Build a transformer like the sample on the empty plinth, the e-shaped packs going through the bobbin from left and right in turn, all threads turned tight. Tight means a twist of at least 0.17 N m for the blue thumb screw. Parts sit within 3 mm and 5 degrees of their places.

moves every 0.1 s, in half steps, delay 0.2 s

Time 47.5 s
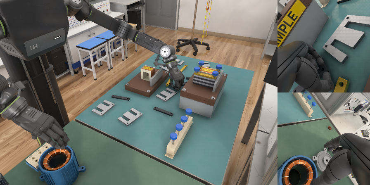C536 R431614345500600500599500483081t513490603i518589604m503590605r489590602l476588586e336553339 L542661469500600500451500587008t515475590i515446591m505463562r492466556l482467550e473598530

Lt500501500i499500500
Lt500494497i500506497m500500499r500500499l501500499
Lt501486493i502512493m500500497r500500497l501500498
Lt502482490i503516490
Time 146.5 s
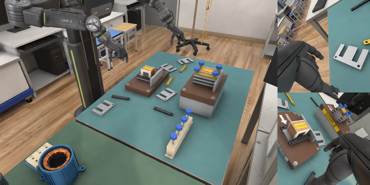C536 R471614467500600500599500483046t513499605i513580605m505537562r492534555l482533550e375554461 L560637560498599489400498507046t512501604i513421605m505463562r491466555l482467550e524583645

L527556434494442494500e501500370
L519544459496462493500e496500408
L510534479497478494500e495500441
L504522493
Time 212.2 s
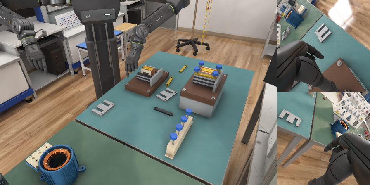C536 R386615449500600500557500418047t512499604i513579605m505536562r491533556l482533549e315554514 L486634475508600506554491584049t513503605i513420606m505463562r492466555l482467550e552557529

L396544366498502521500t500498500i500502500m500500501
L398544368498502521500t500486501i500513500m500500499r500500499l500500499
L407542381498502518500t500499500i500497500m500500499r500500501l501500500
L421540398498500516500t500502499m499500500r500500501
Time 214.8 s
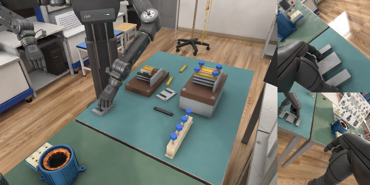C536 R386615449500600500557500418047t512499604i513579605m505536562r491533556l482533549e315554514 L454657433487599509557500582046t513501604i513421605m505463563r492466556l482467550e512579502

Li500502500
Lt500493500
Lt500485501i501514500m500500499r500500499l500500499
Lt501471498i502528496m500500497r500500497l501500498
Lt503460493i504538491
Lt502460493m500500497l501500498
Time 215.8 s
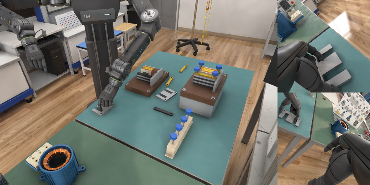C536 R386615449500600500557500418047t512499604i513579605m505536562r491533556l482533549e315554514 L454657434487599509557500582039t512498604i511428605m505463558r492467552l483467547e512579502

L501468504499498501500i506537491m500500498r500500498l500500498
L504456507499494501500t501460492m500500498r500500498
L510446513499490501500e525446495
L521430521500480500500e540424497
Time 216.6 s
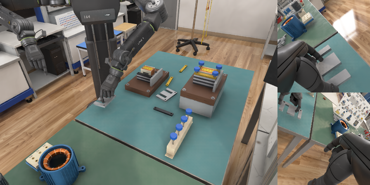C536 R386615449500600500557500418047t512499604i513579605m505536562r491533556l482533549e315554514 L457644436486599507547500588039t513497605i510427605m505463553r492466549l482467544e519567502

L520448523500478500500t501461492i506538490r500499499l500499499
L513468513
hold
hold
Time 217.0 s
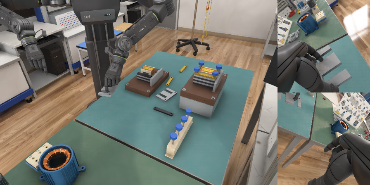C536 R386615449500600500557500418047t512499604i513579605m505536562r491533556l482533549e315554514 L462634441485599504533501594040t512497604i510428605m505462552r492465548l482466543e528560505

Lt501461492r499499499
hold
hold
L500498503
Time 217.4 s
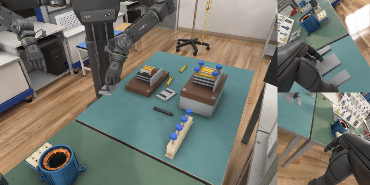C536 R386615449500600500557500418047t512499604i513579605m505536562r491533556l482533549e315554514 L462633441485599505531500595040t511497604i510427605m505462552r492465547l482465543e529559506

hold
L500500506
hold
hold
hold
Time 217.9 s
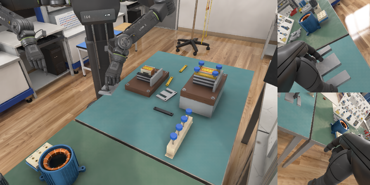C536 R386615449500600500557500418047t512499604i513579605m505536562r491533556l482533549e315554514 L462633441485599505531500595040t511497604i510427605m505462552r491464547l482465543e529559506

hold
R501498501
hold
R500496500
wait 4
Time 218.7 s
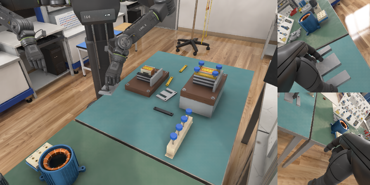C536 R386614449500600500557500418047t512499604i513579605m505536562r491533556l482533549e315554514 L462633441485599505531500595040t511497604i510427605m505462552r491464547l482465543e529559506

hold
hold
R504498504
hold
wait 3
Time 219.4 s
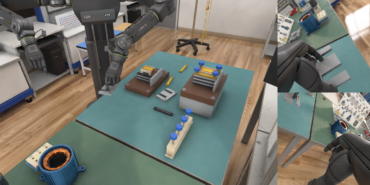C536 R386614449500600500557500418047t512499604i513579605m505536562r491533556l482533549e315554514 L462633441485599505531500595040t510497604i511427605m505462552r491464547l482465543e529559506

B500499502
B502495508
B504490518
B505484528
B507478537
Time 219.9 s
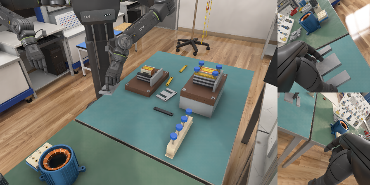C536 R387614449500600500558500419047t512499604i513579605m505536562r491533556l482533549e315554512 L463633441485599504531500595040t510497604i511427605m505462552r491464547l482465543e529559506

B509473546
B512469554
B513465561
B515461568
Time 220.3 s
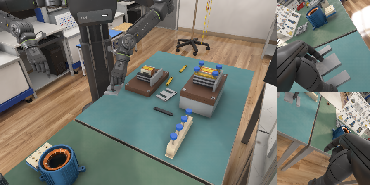C536 R392614440500600500566500425047t512499604i513579605m505536562r491533556l482533549e314554496 L468633440485599503521500598040t510497604i511427605m505462552r491464547l482465543e528560512

B516458574
B517456578
B518454581
Lt504461492 B519453584
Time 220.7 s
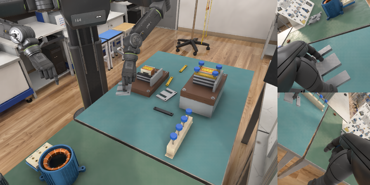C536 R405614425500600500579500439047t512499604i513579605m505536562r491533556l482533549e318554465 L480633440485599500502500600040t510497604i511427605m505462552r491464547l482465543e524560522

B520452586
L501498501 B520452586
B519452584
B518453582
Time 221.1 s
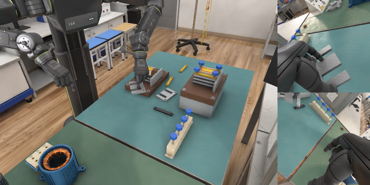C536 R425614410500600500591500460047t512499604i513579605m505536562r491533556l482533549e331554429 L494633443485599496478500597040t510497604i511427605m505462552r491464547l482465543e518560533

B517455579
B517458574
B515461568
B514465562
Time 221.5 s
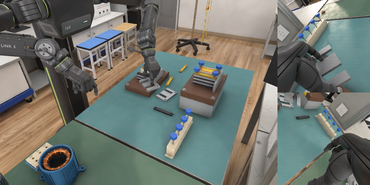C536 R448614401500600500598500482047t512499604i513579605m505536562r491533556l482533549e352554396 L507633449486599493455500589040t510497604i511427605m505462552r491464547l482465543e509560542

B512469555
B510473547
B507478539
B505483530
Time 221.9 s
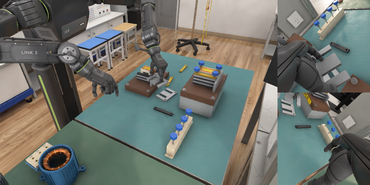C536 R467614397500600500600500501047t512499604i513579605m505536562r491533556l482533549e373554376 L517633455488599491440500580040t510497604i511427605m505462552r491464547l482465543e501560548

B504489520
Lt505461492 B502495509
hold
hold
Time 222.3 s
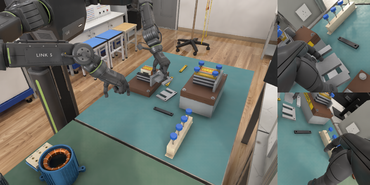C536 R476614397500600500600500509047t512499604i513579605m505536562r491533556l482533549e385554367 L520633459489599489433500574040t510497604i511427605m505462552r491464547l482465543e497559550

hold
hold
hold
hold
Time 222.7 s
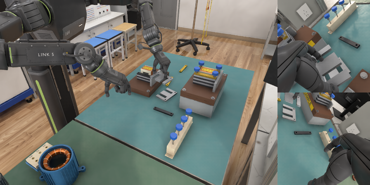C536 R477614398500600500599500510047t512499604i513579605m505536562r491533556l482533549e385554367 L521633460489599489432500574040t513497605i511427605m505462552r491464547l482465543e496559550

hold
L496494513
L493490524500496500500
L488482545500492500500
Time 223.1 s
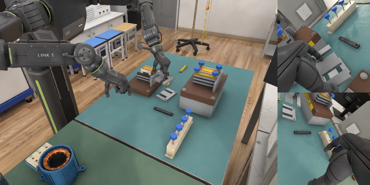C536 R477614397500600500599500510047t512499604i513579605m505536562r491533556l482533549e385554367 L521633460489599489432500574040t513497605i511427605m505462552r491464547l482465543e496560550

L487476566500490500500
L484474581500488500500t501461492
L481476589500486500500
L480482596500484500500e475490592
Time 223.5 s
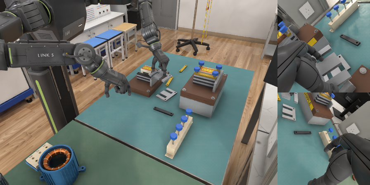C536 R477614397500600500599500510047t512499604i513579605m505536562r491533556l482533549e385554367 L519632465489599489430500572040t513497605i511427605m505462552r491464547l482465543e496559555

L477488605500484500500e468494596
L477494613500482500500e460498602
L474498616499482501500e453498603
L477500605499484501500
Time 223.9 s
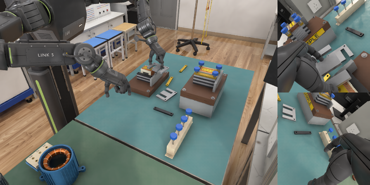C536 R477614397500600500599500510047t512499604i513579605m505536562r491533556l482533549e385554367 L517629479490599488424501566040t511497604i511427605m505462552r491464547l482465543e492558570

L480504588500486500500
L484512569501490501500
L487522558501490501500
L488530548501492501500
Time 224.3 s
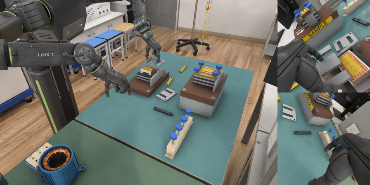C536 R477614398500600500599500510047t512499604i513579605m505536562r491533556l482533549e385554367 L514629496492599486419501558040t511497604i511427605m505462552r491464547l482465543e485558585

L490536541500492500500
L489536525
L490534510500496500500
L493528493
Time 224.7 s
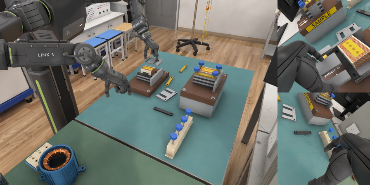C536 R477614398500600500599500510047t512499604i513579605m505536562r491533556l482533549e386554367 L512633504492599487416500554040t511497604i511427605m505462552r491464547l482465543e481560591

L494522486
L497512486
hold
hold
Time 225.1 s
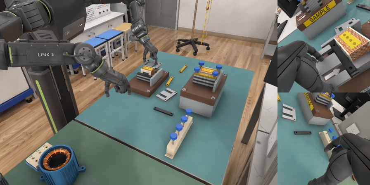C536 R477614398500600500599500510047t512499604i513579605m505536562r491533556l482533549e386554367 L511638504491599487415500553040t511497604i511427605m505462552r491464547l482465543e481563590

hold
L499498501
hold
L501498499
L504500493497500500500
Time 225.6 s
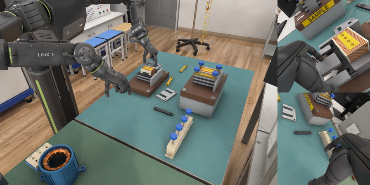C536 R477614398500600500599500510047t512499604i513579605m505536562r491533556l482533549e386554367 L511639503492599487415500553040t511497604i511427605m505462552r491464547l482465543e482564589

L507502487496498501500
L504502484
L500502483
L494500483t504461492
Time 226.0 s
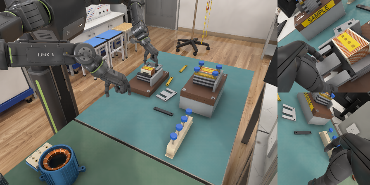C536 R477614398500600500599500510047t512499604i513579605m505536562r491533556l482533549e386554367 L512640502491599485415500552040t511497604i511427605m505462552r491464547l482465543e482565589

L490500482e511500483
L489500480
L485500479
L485502479
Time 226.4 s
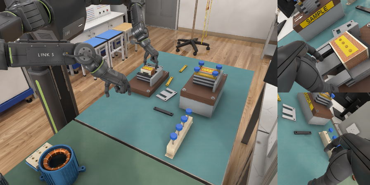C536 R477614398500600500599500510047t512499604i513579605m505536562r491533556l482533549e386554367 L511640499491598485415500552040t512497604i511427605m505462552r491464547l482465543e484566586

L485502479
L487502482
L490502487
hold
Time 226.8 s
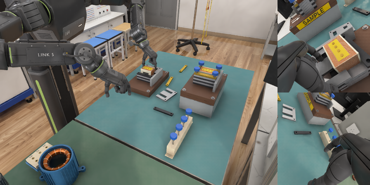C536 R477614397500600500599500510047t512499604i513579605m505536562r491533556l482533549e386554367 L509641495491598485415500552040t512497604i511427605m505462552r491464547l482465543e485567583

hold
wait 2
L497500500t501480499i503520498
Lt501500500i500500501
Lt500501500i500499500
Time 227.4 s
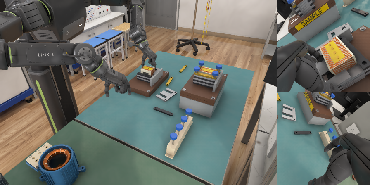C536 R477614398500600500599500510047t512499604i513579605m505536562r491533556l482533549e386554367 L508641494491598485415500552040t512497604i511427605m505462552r491464547l482465543e486567582

Lt500501500i499499500
Lt500501500i500499500
Lt500502500i500498500
Lt501503500i501495500m500501504r500500502l500500502
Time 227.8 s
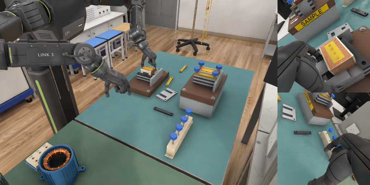C536 R477614398500600500599500510047t512499604i513579605m505536562r491533556l482533549e386554367 L508641494491598485415500552043t512500604i511425605m505462552r491464547l482465543e486568582

Lt501502500i501494500m500502506r500501503l500501503
Lt501500500i501496500m500501507r500501506l500502505
Li501500500m500500505r500501505
L499494501t500499500m500499504r500500503l500500503
L500488503t500499500r500500502l501500501
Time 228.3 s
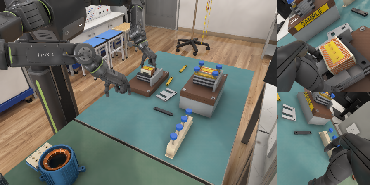C536 R477614398500600500599500510047t512499604i513579605m505536562r491533556l482533549e386554367 L508642494491598485415500552048t513502604i512420605m505464559r491466552l481467547e486568582

L501480504l501500501
L504478507m500500501l501500501
L514478517r500500501
L527484530l500500501
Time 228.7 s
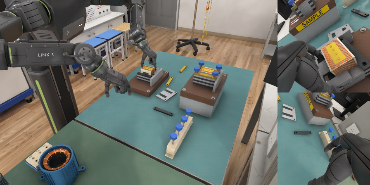C536 R477614397500600500599500510047t512499604i513579605m505536562r491533556l482533549e386554367 L509640494491598485415500552047t513501604i513420605m505463562r491466554l482467549e486567583

L537492540
L539500543
L534510537e493490513
L522524528e496500507
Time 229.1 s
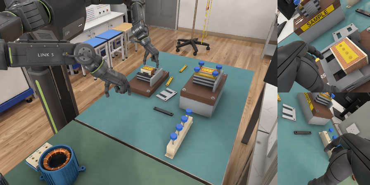C536 R477614397500600500599500510047t512499604i513579605m505536562r491533556l482533549e386554367 L513638498491598485415500552047t513501604i513420605m505463562r491466555l482467550e484564585

L511530517e500510497
L503526506e503510494
L496518496
L490508487
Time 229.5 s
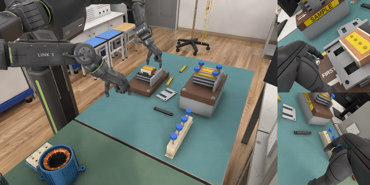C536 R477614398500600500599500510047t512499604i513579605m505536562r491533556l482533549e386554367 L517641503491598485415500552047t513501604i513420605m505463562r491466555l482467550e483564587

L486504483
L485500479
L483500477
L483498477
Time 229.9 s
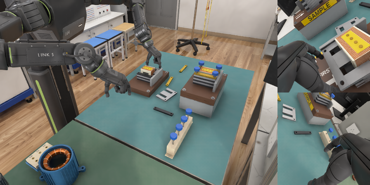C536 R477614398500600500599500510047t512499604i513579605m505536562r491533556l482533549e386554367 L516643501491598485415500552047t513501604i513420605m505463562r491466555l482467550e484565586

L485498479
L487498482
L490500487i500501500
L492500491
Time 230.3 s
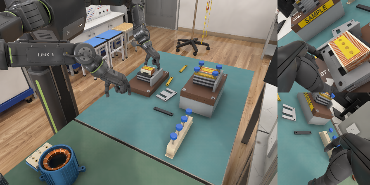C536 R477614398500600500599500510047t512499604i513579605m505536562r491533556l482533549e386554367 L513643497491598485415500552047t512501604i513420605m505463562r491466555l482467550e485567584

hold
hold
L500498503
L504494510
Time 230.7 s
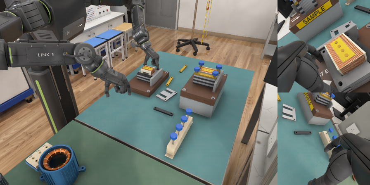C536 R477614398500600500599500510047t512499604i513579605m505536562r491533556l482533549e386554367 L512643496491598485415500552046t512501604i513421605m505463562r491466555l482467550e486567582

L507486518
L507474521
L504456524
L501434527
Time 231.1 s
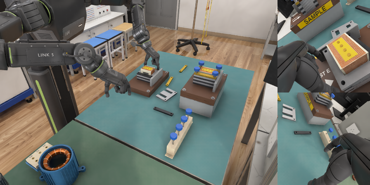C536 R477614397500600500599500510047t512499604i513579605m505536562r491533556l482533549e386554367 L513642497491598485415500552046t512501604i513421605m505463562r491466555l482467550e485567583

L498426527e483454534
L498434524500502500500e486456525
L497454517
L499474510
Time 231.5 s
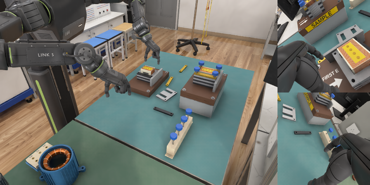C536 R477614398500600500599500510047t512499604i513579605m505536562r491533556l482533549e386554367 L514632501491598485415501552046t512501604i513421605m505463562r491466555l482467550e483562588

hold
hold
hold
hold
